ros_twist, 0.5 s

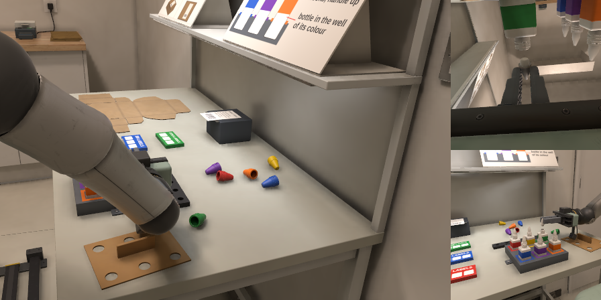R 419 89 118, 0 100 4, -100 0 0, 11. Base. Camera 292 -695 465, 37 84 -39, 92 -38 5

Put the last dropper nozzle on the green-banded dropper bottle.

twist: {linear: {x: 0.000, y: 0.000, z: -0.003}, angular: {x: 0.00, y: 0.00, z: 0.00}}
gripper: {position: 0.006}
cmd_vel: {linear: {x: 0.000, y: 0.000}, angular: {z: 0.000}}
